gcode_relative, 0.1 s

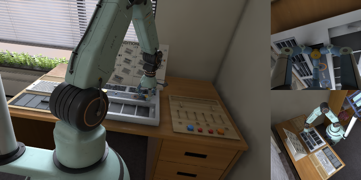R 372 -184 41, 0 0 -100, -72 70 0, 23, tips 0 -19 133, 17 10 133, -17 9 133. Base. Camera -364 -177 562, 84 7 -54, 13 -99 7

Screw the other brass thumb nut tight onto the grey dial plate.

G91 G1 X0.0 Y0.0 Z0.0 A0.1 B0.1 C0.3 S8.3
M100 (thumb) 0.0 2.1 -0.3
M100 (index) -2.9 -1.4 -0.8
M100 (middle) 0.2 -0.4 -1.2
